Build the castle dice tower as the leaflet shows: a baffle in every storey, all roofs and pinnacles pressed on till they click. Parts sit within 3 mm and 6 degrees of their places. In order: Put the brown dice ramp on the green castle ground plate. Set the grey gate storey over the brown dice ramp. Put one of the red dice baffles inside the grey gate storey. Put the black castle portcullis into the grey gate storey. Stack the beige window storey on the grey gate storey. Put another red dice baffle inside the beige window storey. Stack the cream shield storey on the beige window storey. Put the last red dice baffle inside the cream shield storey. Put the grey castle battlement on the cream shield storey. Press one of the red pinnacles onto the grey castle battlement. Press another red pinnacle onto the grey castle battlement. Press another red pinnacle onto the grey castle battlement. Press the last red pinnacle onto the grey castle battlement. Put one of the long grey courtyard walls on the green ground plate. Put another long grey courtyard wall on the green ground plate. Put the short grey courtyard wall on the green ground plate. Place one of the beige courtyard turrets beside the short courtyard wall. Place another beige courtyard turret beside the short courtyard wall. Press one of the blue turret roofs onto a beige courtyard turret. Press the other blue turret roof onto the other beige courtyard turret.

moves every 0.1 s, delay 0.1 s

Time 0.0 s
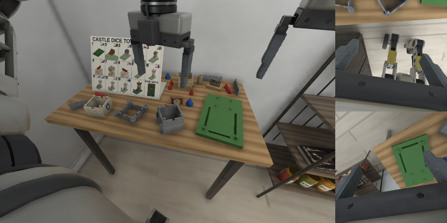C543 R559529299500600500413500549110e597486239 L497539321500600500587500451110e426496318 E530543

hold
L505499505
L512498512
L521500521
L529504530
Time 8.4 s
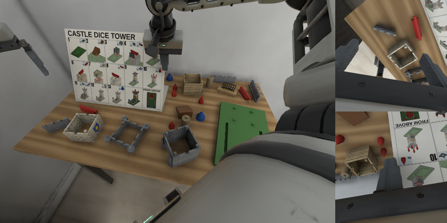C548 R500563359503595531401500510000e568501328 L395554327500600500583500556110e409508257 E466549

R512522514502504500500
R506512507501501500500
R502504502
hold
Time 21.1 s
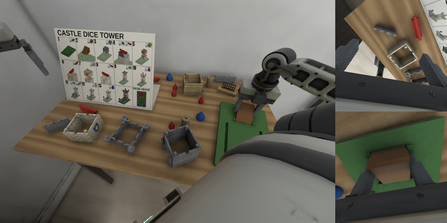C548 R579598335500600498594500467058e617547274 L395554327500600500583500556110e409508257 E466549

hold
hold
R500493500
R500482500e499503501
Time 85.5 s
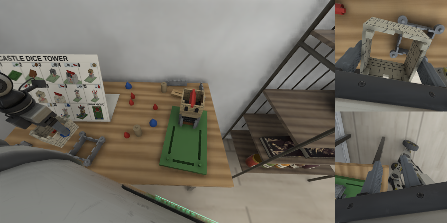C552 R600574263500600500527500404033e626530197 L403598305499600501595501469088e378540236 E520553

L547478512499518499500e495495542
L547479512500518500500
L548481512500518500500
L548482512500518499500
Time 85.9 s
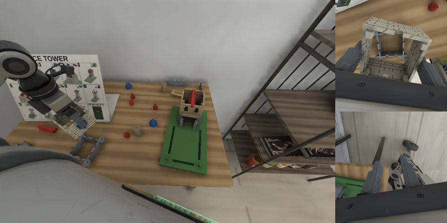C552 R600574263500600500527500404033e626530197 L424589310499600500583501444088e375538254 E520553

L548483512500517499500
L549484512500517500500
L550485513500518500500
L550486513500518499500
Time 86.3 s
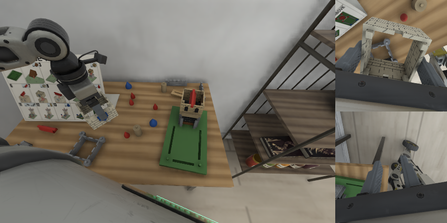C552 R600574263500600500527500404033e626530197 L445582315499600500565501424088e380529279 E520553

L550488513500518499500e533477550
L550489513500518499500e538476546
L550490513500518500500e542479542
L550492513500518500500e545482537
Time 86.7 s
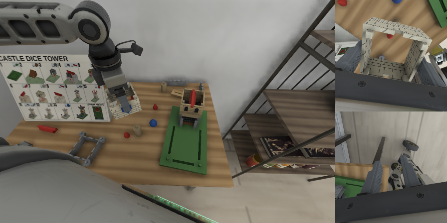C552 R600574263500600500527500404033e626530197 L467577321500600500543500409088e394519302 E520553

L551494513500518499500e547486532
L551494513500518499500e547489527
L551496512500518499500e548492523
L551498513501518499500
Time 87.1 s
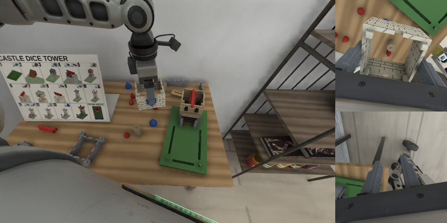C552 R600574263500600500527500404033e626530197 L489574326500600499516499401088e415512316 E520553

L551500513501517500500
L551502513500517500500
L550504513500516499500
L546507513501513499500
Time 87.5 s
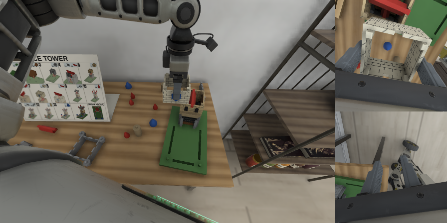C552 R600574263500600500527500404033e626530197 L511574332499600499490499400088e438512324 E520553

L536511511501508500500e537506502
L525512508e526504500
L513507504
hold
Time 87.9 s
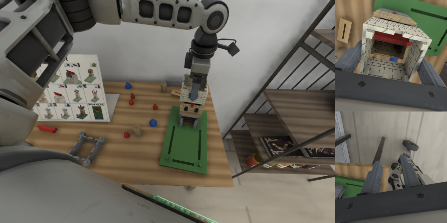C552 R600574263500600500527500404033e626530197 L526579335499600500480499402088e454514325 E520553

L499500501
hold
hold
hold
L500500500500500499500
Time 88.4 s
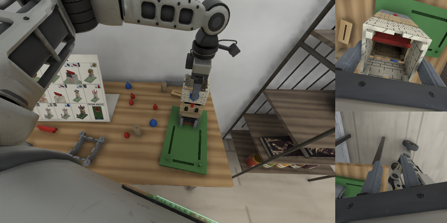C552 R600574263500600500527500404033e626530197 L526579336499600500480500402088e455515325 E520553

L500502499
L500504499
L500506500
L500507500
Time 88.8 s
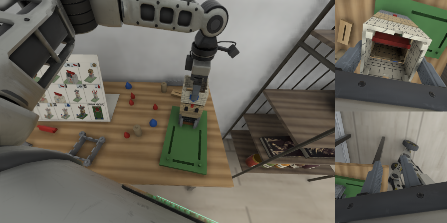C552 R600574263500600500527500404033e626530197 L526580336500600500480500402088e455515325 E520553

L500506500
L500503500
hold
L500501500500500500500
